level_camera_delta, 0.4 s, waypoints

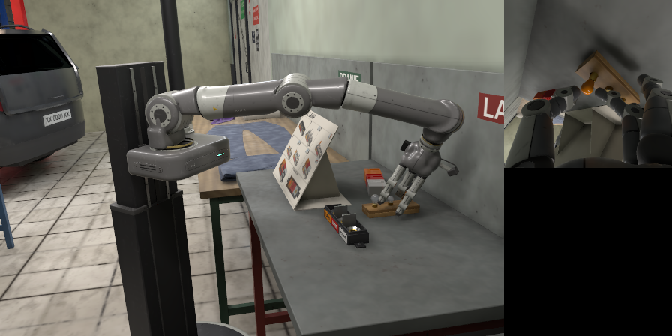R 444 460 1277, -18 86 47, -66 25 -71, 26, tips 0 -26 176, 30 94 176, 0 23 178, -30 94 176. Base. Camera 533, -2 28 96, 100 6 0

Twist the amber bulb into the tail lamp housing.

R499490504471498487508t500497500i500525486m500505500r500525486 B501500500
